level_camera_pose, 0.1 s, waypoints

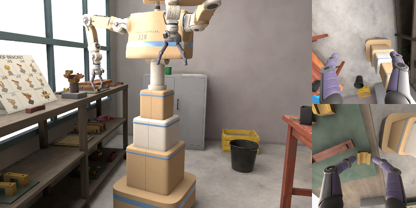R -455 219 2021, 0 100 0, 88 -1 -48, 42, tips 0 -29 146, 0 29 147. L 77 12 1306, 0 100 0, -90 0 44, 126, tips 0 75 146, 0 -74 147. Base. Camera 1078, 0 17 99, 100 -1 0
R386555755500600500588499452042t500500500i500500500 L519503576500600500410500544126t500500500i500500500 B500500500

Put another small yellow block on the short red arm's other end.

R386557755500600500588500453042 B500499500
